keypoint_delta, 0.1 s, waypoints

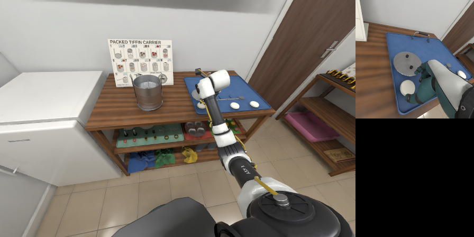R 183 430 573, -22 97 13, 50 0 87, 43, tips 15 7 125, 15 86 126, 6 44 74, -10 40 66, -21 39 60. Base. Head -25 40. Camera 508, 4 73 68, 100 -6 0

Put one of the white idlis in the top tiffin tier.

R499504500504501504499501497t500500500i500500500m500500499l500500500 B500501500 E497501
